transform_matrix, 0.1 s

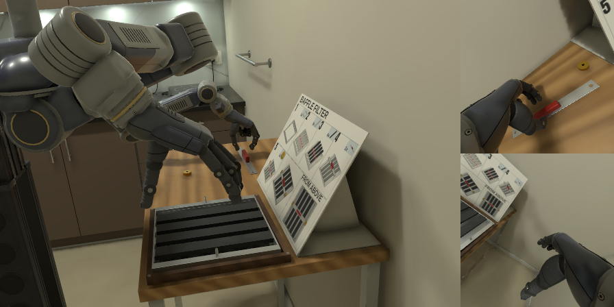R 329 -471 1137, 0 0 -100, 100 0 0, 96, tips 15 -12 123, 21 106 124, 4 106 125, -13 107 122, -28 104 102. L 563 342 912, 0 0 -100, -100 1 0, 36, tips 15 -21 124, 24 -72 126, 6 -73 125, -10 -40 66, -21 -39 60. Base. Camera 317 -968 1370, 14 93 -34, 98 -17 -7
right matrix: 0.000 1.000 -0.002 0.329 1.000 0.000 -0.001 -0.471 -0.001 -0.002 -1.000 1.137; gripper: 0.096; thumb: 0.015 -0.012 0.123; index: 0.021 0.106 0.124; middle: 0.004 0.106 0.125; ring: -0.013 0.107 0.122; little: -0.028 0.104 0.102
left matrix: -0.013 -1.000 -0.002 0.563 -1.000 0.013 -0.002 0.342 0.002 0.002 -1.000 0.912; gripper: 0.036; thumb: 0.015 -0.021 0.124; index: 0.024 -0.072 0.126; middle: 0.006 -0.073 0.125; ring: -0.010 -0.040 0.066; little: -0.021 -0.039 0.060
base: 0.000 0.000 0.000

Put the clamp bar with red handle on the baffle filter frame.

right matrix: 0.000 1.000 -0.002 0.329 1.000 0.000 0.001 -0.471 0.001 -0.002 -1.000 1.137
left matrix: -0.016 -1.000 0.000 0.563 -1.000 0.016 0.001 0.341 -0.001 0.000 -1.000 0.906
